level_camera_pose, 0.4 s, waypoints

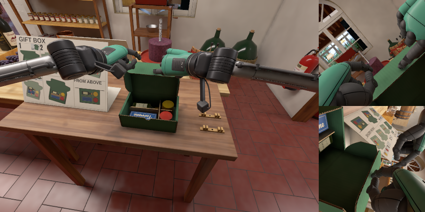R 54 253 465, 10 47 88, -99 -1 12, 0, tips 32 78 95, 28 110 121, 5 40 64, -10 38 58, -22 38 55. L -100 258 448, 18 87 46, -34 49 -80, 0, tips 33 -78 94, 29 -110 122, 5 -40 64, -10 -37 59, -22 -37 54. Base. Head -10 35. Camera 484, 2 68 73, 100 -2 0
R514563366510547588401499512000t500500500i500500500m500500500r500500500l500500500 L475564362518587546466549420000t500500500i500500500m500500500r500500500l500500500 B500500500 E500500

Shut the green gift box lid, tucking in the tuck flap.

R514564367510547588401500512000t501499500i502498501l501500500 L476563375512596524460527412000
